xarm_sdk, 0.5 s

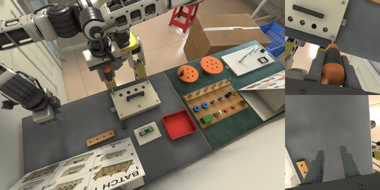R 292 -391 913, 0 0 -100, -100 9 0, 30. L 265 -155 1009, 0 0 -100, -1 -100 0, 29. Base. Camera 606 -212 1451, -40 26 -88, 48 88 5
right.set_servo_cartesian([291.8, -391.1, 912.6, 179.8, 0.2, -95.1])
right.set_gripper_position(231)
left.set_servo_cartesian([265.1, -154.6, 1009.4, -180.0, 0.2, -0.6])
left.set_gripper_position(222)
base.move(0.0, 0.0, 0.0)

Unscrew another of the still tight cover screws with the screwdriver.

right.set_servo_cartesian([291.5, -391.2, 912.2, 179.8, 0.2, -95.1])
left.set_servo_cartesian([265.5, -153.4, 1009.2, -180.0, 0.1, -68.6])
left.set_gripper_position(10)
